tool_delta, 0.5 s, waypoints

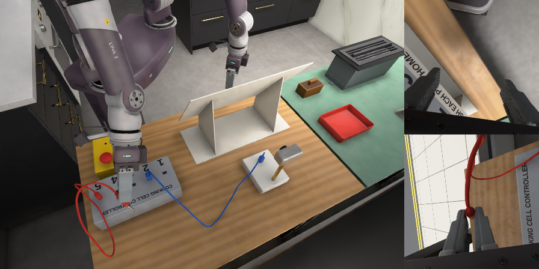R -173 506 200, -6 73 -68, -39 61 69, 14. L 131 595 726, 0 100 0, 32 0 95, 94. Base. Camera 720, 1 80 60, 100 -1 0

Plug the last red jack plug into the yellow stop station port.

R530660405445538503486 L500500500500500500500 B500500500
